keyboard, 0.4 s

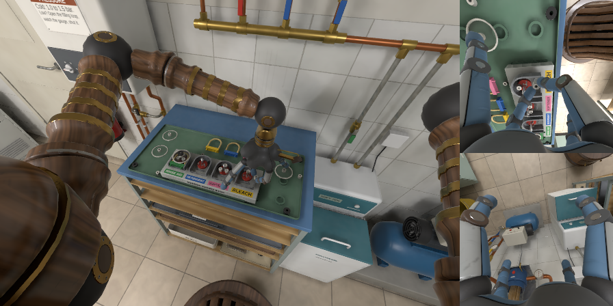R 820 450 153, 0 100 0, -25 0 97, 195, tips 0 -110 179, 109 0 179, 0 109 179, -109 0 179. L 97 591 407, -3 100 -1, 39 0 -92, 11, tips 0 15 178, 130 0 170, 0 -16 179, -130 0 170. Base. Camera 709, 0 75 66, 100 0 0

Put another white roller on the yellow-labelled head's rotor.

L> a35 f10 w38 e20 j1 x11
